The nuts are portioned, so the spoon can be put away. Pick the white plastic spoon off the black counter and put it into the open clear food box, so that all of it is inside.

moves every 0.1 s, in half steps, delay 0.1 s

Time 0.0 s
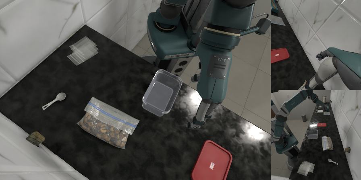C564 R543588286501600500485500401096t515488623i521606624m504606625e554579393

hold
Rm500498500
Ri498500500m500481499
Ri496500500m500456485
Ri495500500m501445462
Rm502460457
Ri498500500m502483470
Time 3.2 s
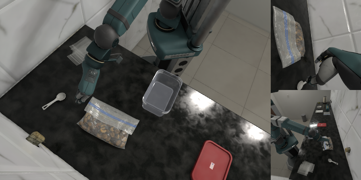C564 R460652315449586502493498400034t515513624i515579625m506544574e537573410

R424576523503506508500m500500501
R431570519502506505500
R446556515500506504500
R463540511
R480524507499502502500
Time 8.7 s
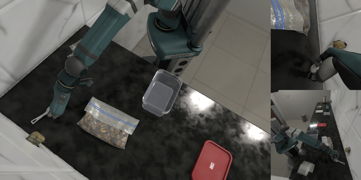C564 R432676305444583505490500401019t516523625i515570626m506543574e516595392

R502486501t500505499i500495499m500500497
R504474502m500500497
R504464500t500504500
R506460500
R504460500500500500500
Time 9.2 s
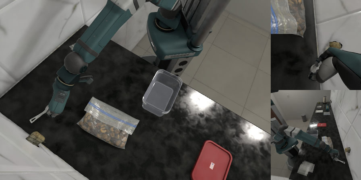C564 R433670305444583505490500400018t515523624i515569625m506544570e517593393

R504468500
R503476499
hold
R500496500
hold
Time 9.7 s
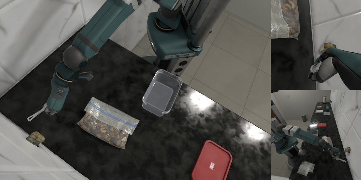C564 R434664305445583505490500400018t515523625i515569625m506544570e519591394

hold
R514484503500500500500
R527468507501498498500
R547448511499498497500
R563440515497498497500
R579438519497498497500
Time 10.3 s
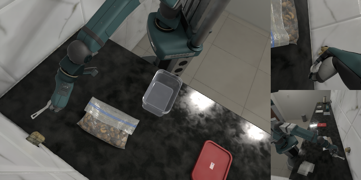C564 R441656307446584504492499400018t515523625i515569625m506544570e522586397

R589444521498496495500
R597454523498496495500
R602464525496494494500
R607474525495494496500
R609482525494494493500
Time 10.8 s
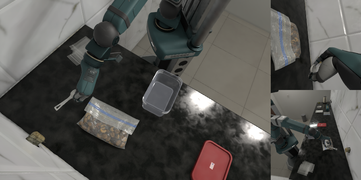C564 R465644313448586498496495400018t515523625i515569625m506544570e537573410

R609486525496492494500
R607488525497492492500
R609490523497490492500
R610494522499490491500
R611496524501488492500
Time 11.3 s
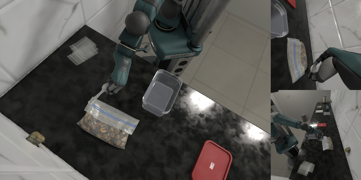C564 R493641319453588491503491400018t515523625i515569625m506544570e551566424

R611498524502488490500
R612500522502486490500
R612502522504486491500
R612506522506484490500
R612508522508482490500
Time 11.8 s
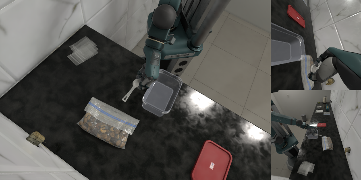C564 R520641325461591488514493401018t515523625i515569625m506544570e559564438

R603508519509482493500
R593510517509482493500
R571508512509486495500
R549508507506490496500
R527504503
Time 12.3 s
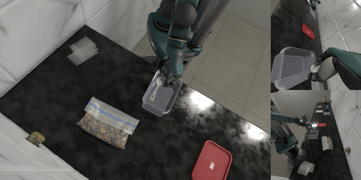C564 R542643330467594489527499404018t515523625i515569625m506544570e561564445

hold
hold
hold
hold
hold
R500520500
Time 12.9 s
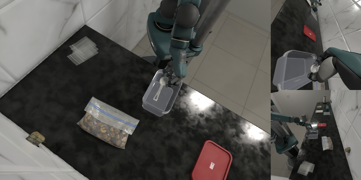C564 R544643330468594490528499404018t515523625i515569625m506544570e561564445

R500544500501502498500
R500568500
R500582500
R500588500
R500588500
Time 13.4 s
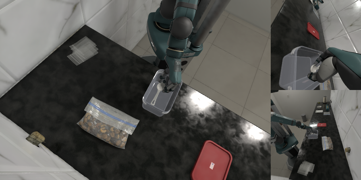C564 R544658330468594490527499404018t515523625i515569625m506544570e560563439

R500574500
R499556502
R501538503
R502528501
hold
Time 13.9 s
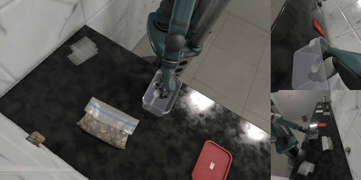C564 R544674330468594490527499404018t515524625i515569625m506544569e558564428

R500506500
hold
hold
R500500500t499503499i500498500
Rt500501500i500499500
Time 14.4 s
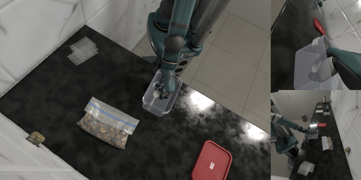C564 R544675330468594490527499404017t515524625i515568625m506544569e558565426

Rt500499500i500501500
Rt500496500i500503500
Ri500503500
hold
Ri500501500m500500502
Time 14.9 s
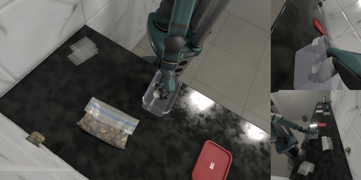C564 R544675330468594490527499404022t515521625i515572625m506544569e558565426

Ri500501500m500500503
R500496500
R500482500m500500502
R500464500m500500502
R500440500
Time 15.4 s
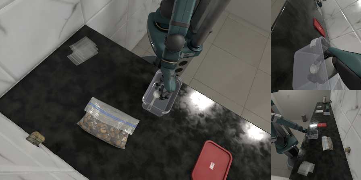C564 R545673330468594490527499404023t515520624i515573625m506543573e558565427

R500420500
R500406500
R498396499500502500500t500496500i500504500
R498392499494502498500
R498394499487504499500t500495500i500505500
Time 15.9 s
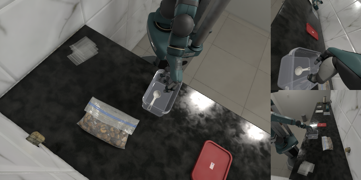C564 R544650330469594490527499404026t515518624i515575625m506543574e560563440

R498410499479506498500t501495500i500505500
R496430498471508497500t501495500i500505500
R497452497469508496500t500494500i500506500
R499466497471506497500t500495500
R499480497479504498500t500493500i500506500
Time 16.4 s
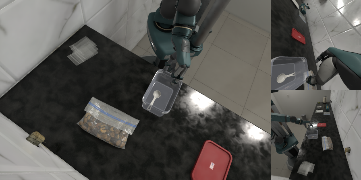C564 R544631329470591471521477405038t515511625i515583626m506543574e562564454

R498490499486504498500t500495500
R498496499
hold
R500500500500500500500
hold
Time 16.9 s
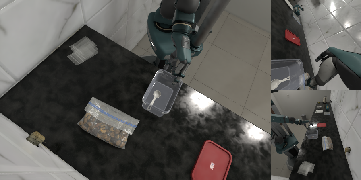C564 R544629328470588464519469407045t515505625i515588626m506543574e563565457

hold
hold
hold
hold
hold
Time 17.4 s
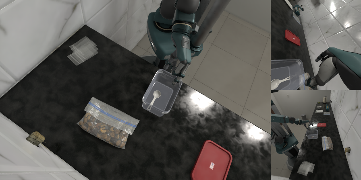C564 R544629328470588464519469407046t515505625i515588626m506543574e563565457

done
